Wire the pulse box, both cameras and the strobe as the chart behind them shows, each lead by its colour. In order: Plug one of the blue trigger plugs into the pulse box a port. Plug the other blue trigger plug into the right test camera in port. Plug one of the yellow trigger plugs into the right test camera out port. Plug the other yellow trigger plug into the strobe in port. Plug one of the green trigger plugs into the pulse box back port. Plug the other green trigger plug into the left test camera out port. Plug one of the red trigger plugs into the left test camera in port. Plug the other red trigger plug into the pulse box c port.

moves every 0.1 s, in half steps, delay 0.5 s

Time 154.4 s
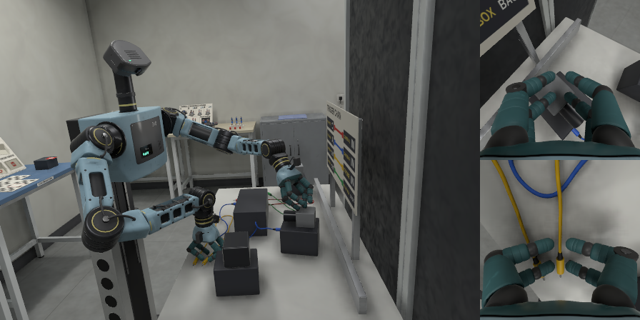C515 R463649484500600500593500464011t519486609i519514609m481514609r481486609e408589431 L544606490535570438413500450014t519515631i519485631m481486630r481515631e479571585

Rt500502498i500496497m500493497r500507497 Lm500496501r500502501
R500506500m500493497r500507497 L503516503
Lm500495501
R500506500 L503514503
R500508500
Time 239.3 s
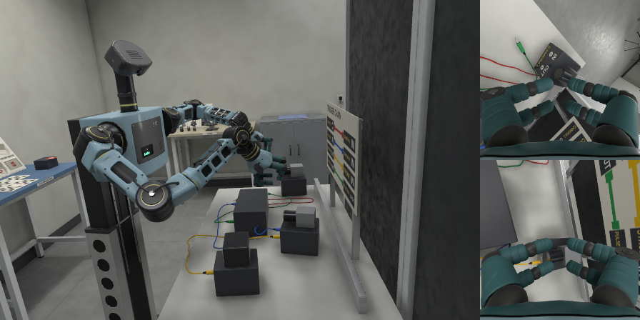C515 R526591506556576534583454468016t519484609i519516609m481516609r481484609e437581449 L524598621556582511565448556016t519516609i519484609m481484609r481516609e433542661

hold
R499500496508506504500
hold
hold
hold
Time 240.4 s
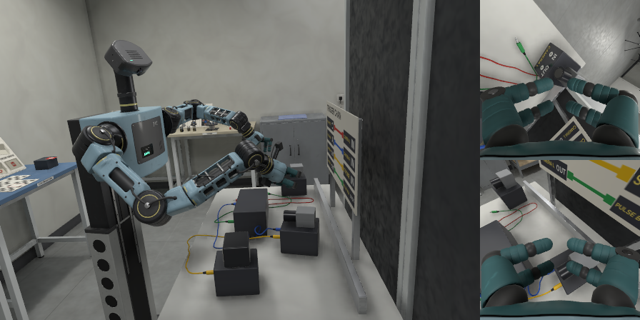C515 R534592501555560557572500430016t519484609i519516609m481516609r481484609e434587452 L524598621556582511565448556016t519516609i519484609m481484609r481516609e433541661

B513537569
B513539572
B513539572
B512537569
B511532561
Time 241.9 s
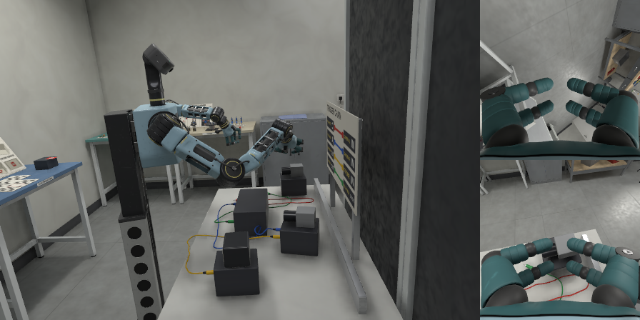C515 R550592609523561576596500471016t519484609i519516609m481516609r481484609e484587519 L486599711545582536532448579016t519516609i519484609m481484609r481516609e387541704

hold
R505502505t500504500i500496500m500496500r500504500 L500500488493486493500
R512508516t500503499i500496498m500496498r500504498 L501506480483470488500
R520516531t500504500i500496500m500496500r500504500 L505516462472452478500
R525524537t500503498i500494497m500494497r500505497 L509524445465440473500
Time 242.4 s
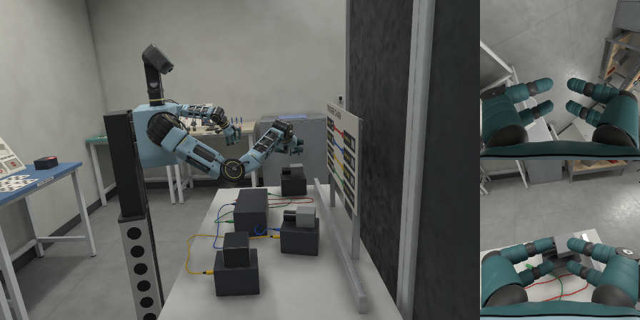C515 R550592609523560576596500471016t519484609i519516609m481516609r481484609e484586519 L487599711545582536532448579016t519516609i519484609m481484609r481516609e387541704

R527532540t500500501i500500501m500500501r500500501 L515528427460432469500
R525536537t500503499i500496498m500496498r500504498 L518530418456432466500
R522542533t500500501i500502502m500501502r500499502 L523530410454432466500
R519546529m500501501 L524532408452434466500
R513544524 L526532407450436467500
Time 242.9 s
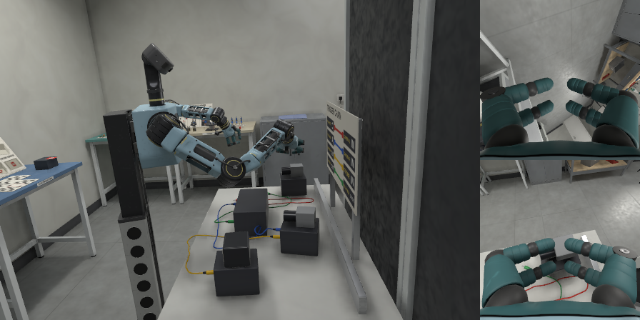C515 R552593611523560576596500471010t519487609i519513608m481513608r481487608e485585522 L487600708545582535517453587016t519516609i519484609m481484609r481516609e389542704

R510538517 L528532407447438469500
R505530509 L528530405445440471500
R501524504 L530528403443440471500
R500518502 L530528403443440473500
R500512502 L530528403442440477500e558546485
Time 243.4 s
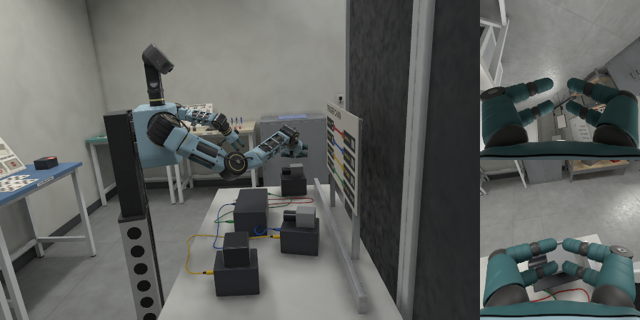C515 R558601620523560576596501471006t519489609i519511609m481511608r481489608e486583531 L492607691547582532463485592016t519516609i519484609m481484609r481516609e397548706

L532528405442440481500
L532528405441438487500
L532528405442438497500
L534528408443436507500
L533528411447436520500
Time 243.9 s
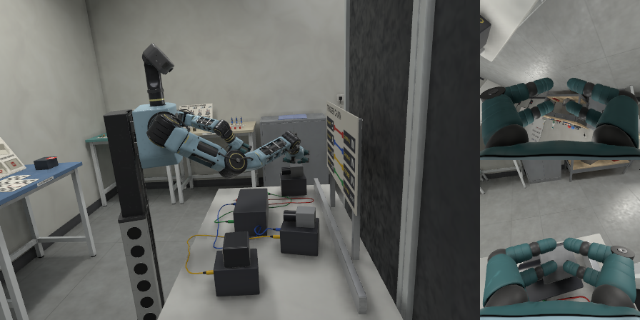C515 R560608623523560576596500471007t519488609i519512609m481512609r481488609e486583534 L498614671553582522428530562016t519516609i519484609m481484609r481516609e409557704

L531530415452434530500
L530532419461434539500e594542427
L530534423468434544500
L529538427478432550500
L527542429484432548500
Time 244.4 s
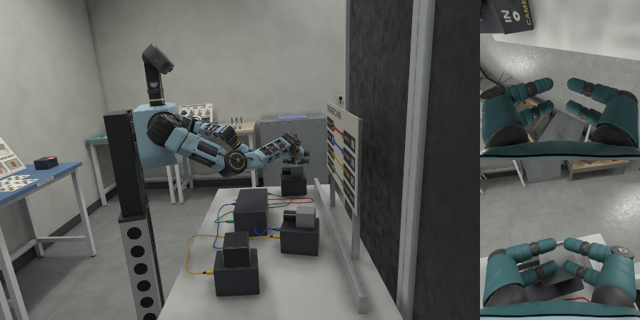C515 R560609623523560576596500471007t519488609i519512609m481512609r481488609e486582535 L506620651551585511414551506016t519516609i519484609m481484609r481516609e423569698

L525546433491436541500
L520548440498442530500
R496498498 L514548453502462518500
L508544469
L504530484500494500500
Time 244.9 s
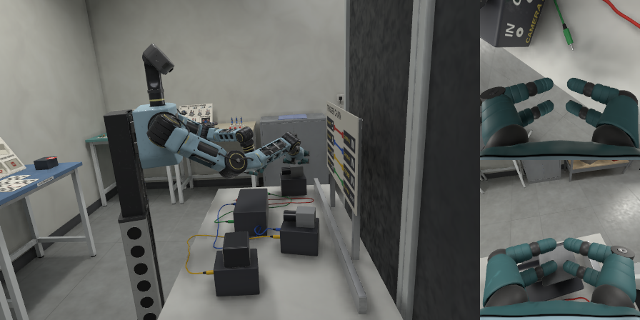C515 R560609623523560576596500471007t519488609i519512609m481512609r481488609e486583535 L513628634521598503416519450016t519516609i519484609m481484609r481516609e443578682

L501514494
hold
hold
hold
hold
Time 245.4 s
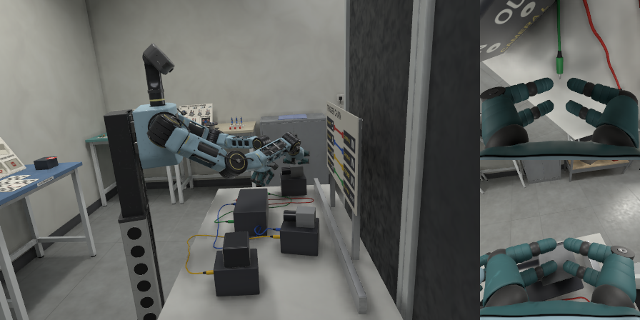C515 R560609623523560576596500471007t519488609i519512609m481512609r481488609e486583535 L516639622496600503438500422016t519516609i519484609m481484609r481516609e455582663

hold
R496498499 L496498499
hold
hold
R496498499 L498498500
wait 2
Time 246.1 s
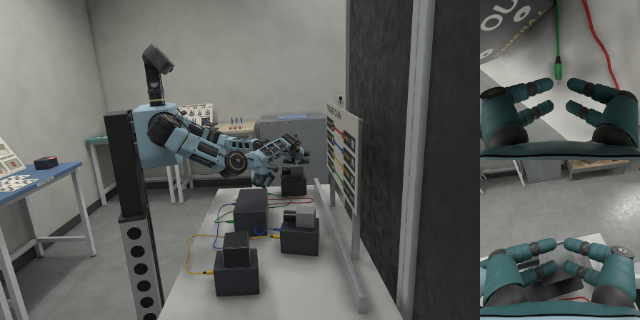C515 R560609623523560576596500471007t519488609i519512609m481512609r481488609e486583535 L517641621497600502438500421016t519516609i519484609m481484609r481516609e454583662

L500516500
L502534502500498500500
L502542502
L500538502
L500530502
L498522500
L498514500
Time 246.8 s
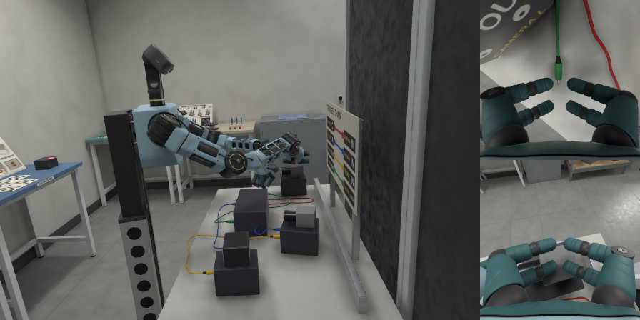C515 R560609623523560576596500471007t519488609i519512609m481512609r481488609e486583535 L517642621497600502438500421016t519516609i519484609m481484609r481516609e454583662

hold
hold
hold
Lt500495500i500505500m500505500r500495500
hold
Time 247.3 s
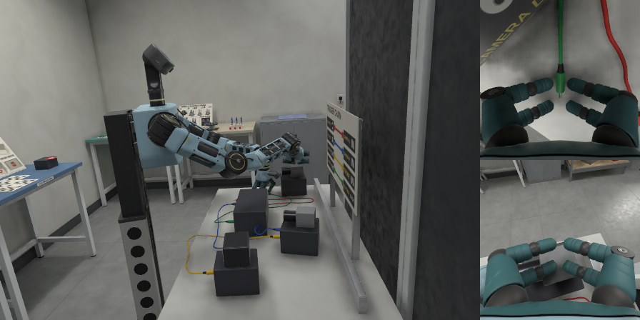C515 R560609623523560576596500471007t519488609i519512609m481512609r481488609e486583535 L517649622497600502439500421016t519516609i519484609m481484609r481516609e454585660

Lt500495500i500505500m500505500r500495500
Lt500501500i500501500m500505500r500495500
L498502500t500501500i500499500m500505500r500495500
Lm500505500r500495500
Lm500505500r500495500
Lt500499500i500502500m500501499r500499499
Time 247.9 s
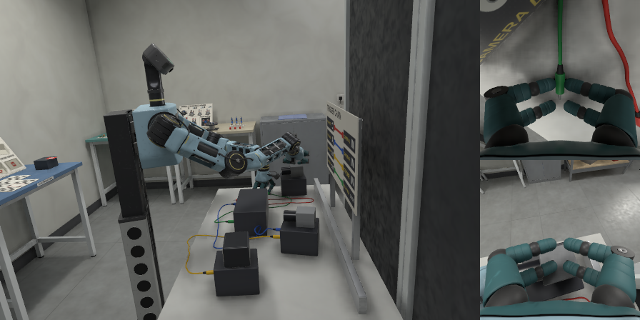C515 R560609623523560576596500471007t519488609i519512609m481512609r481488609e486583535 L517650622497600502439500421008t519512609i519487609m481487609r481512609e454585660

Lt500498499i500505498m500502497r500498497
hold
Lt500497498i500505497m500504496r500497496
L496500499500498500500r500497497
Lt500496498i500505497
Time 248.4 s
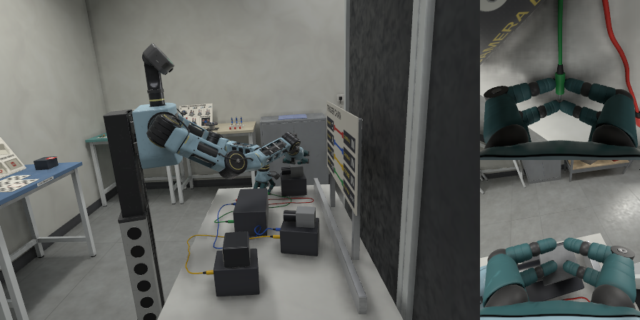C515 R560609623523560576596500471007t519488609i519512609m481512609r481488609e486583535 L517650622497600502439500421009t519513609i519487609m481493610r481507610e454585660

L496498499r500496498
L496496499
L492494501
L485494508502504500500
L474492515502514500500
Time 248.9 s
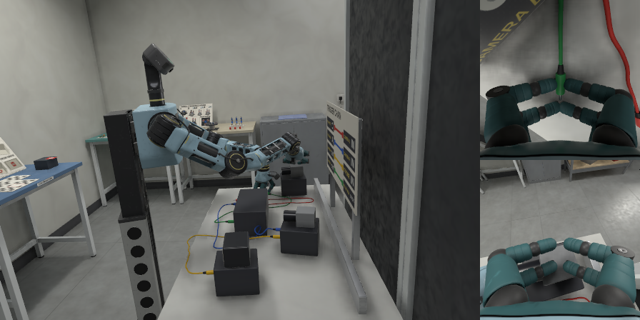C515 R560609623523560576596500471007t519488609i519512609m481512609r481488609e486583535 L517650622497600502439500420007t519512608i519489608m481494607r481506607e454585660

L463494524500528500500e481496540
L456496529500544500500e476492549
L454498532500556502500
L456498531500562502500
L460500527500558502500
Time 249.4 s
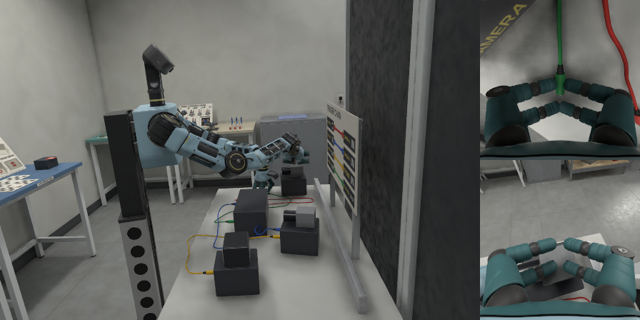C515 R560609623523560576596500471007t519488609i519512609m481512609r481488609e486583535 L516650622497600503439500421006t519511608i519489608m481494607r481506607e453586661

L467502522500546502500
L474504517500530502500
L479504509500516500500
L485504506
hold
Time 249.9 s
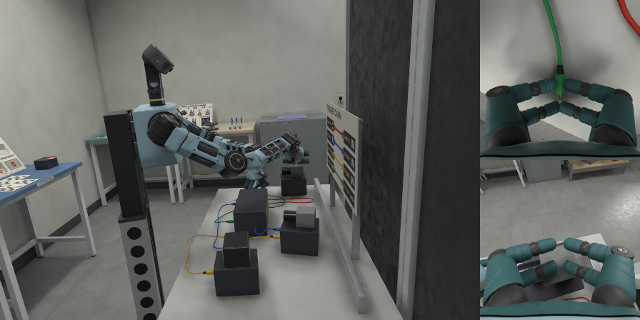C515 R560609623523560576596500471007t519488609i519512609m481512609r481488609e486583535 L507649629499600503415501448006t519511608i519489608m481494607r481506607e447585671

L496500499500500502500
hold
hold
hold
L498498500t500499499i500503498m500502499r500498499
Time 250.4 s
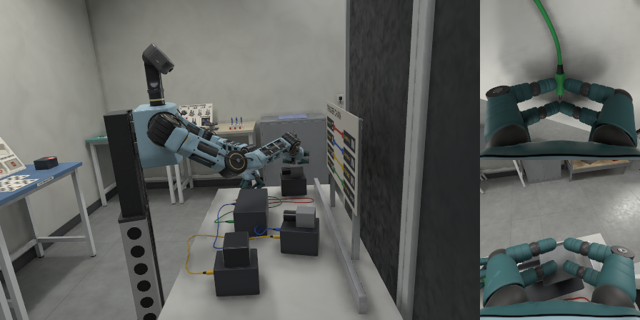C515 R560609623523560576596500471007t519488609i519512609m481512609r481488609e486583535 L503650632499600504407501464006t519511608i519489608m481494607r481506607e443584676

Lt500501500i500500499m500499500r500499500
Lt500502500i500498500m500498500r500502500
Lt500504500i500496500m500496500r500504500
Lt500504500i500496500m500496500r500505500
hold
Lt500500499i500498500
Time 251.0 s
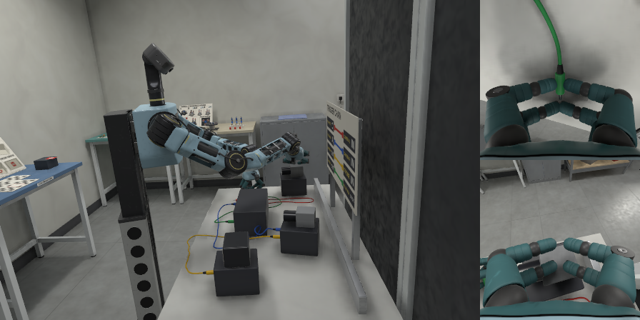C515 R560609623523560576596500471007t519488609i519512609m481512609r481488609e486583535 L502650632498600503407500464006t519511608i519489608m481494607r481506608e443584676

Lt500499500i500500501m500496500r500505500
hold
L498494498
L501486494
L503476488i500500499
